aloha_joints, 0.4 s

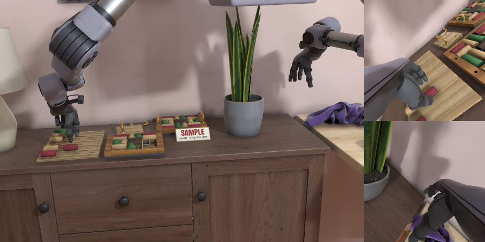R joints -37 28 137 9 -61 23, 301 -328 185, 0 1 -100, 100 0 0, 96, tips 15 -12 123, 26 105 124, 5 106 125, -16 106 122, -40 102 103. L joints -23 48 93 61 -34 -21, 355 511 60, -1 0 -100, -97 25 1, 36, tips 16 -22 124, 23 -72 125, 5 -73 125, -11 -40 66, -27 -38 59. Torso joints 599. Base. Camera -1003 505 499, 92 -26 -29, -28 -96 -3
[-0.394, 0.844, 1.618, 1.071, -0.594, -0.372, 0.37, 0.016, -0.022, 0.124, 0.023, -0.072, 0.125, 0.005, -0.073, 0.125, -0.011, -0.040, 0.066, -0.027, -0.038, 0.059, -0.646, 0.491, 2.392, 0.159, -1.065, 0.405, 1.00, 0.015, -0.012, 0.123, 0.026, 0.105, 0.124, 0.005, 0.106, 0.125, -0.016, 0.106, 0.122, -0.040, 0.102, 0.103, 0.599, 0.000, 0.000, 0.000]

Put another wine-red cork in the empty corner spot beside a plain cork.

[-0.358, 0.796, 1.558, 1.017, -0.577, -0.338, 0.38, 0.016, -0.022, 0.124, 0.023, -0.072, 0.125, 0.005, -0.073, 0.125, -0.011, -0.040, 0.066, -0.027, -0.038, 0.058, -0.646, 0.493, 2.392, 0.160, -1.065, 0.406, 1.00, 0.015, -0.012, 0.123, 0.026, 0.105, 0.124, 0.005, 0.106, 0.125, -0.016, 0.106, 0.122, -0.040, 0.102, 0.103, 0.599, 0.000, 0.000, 0.000]
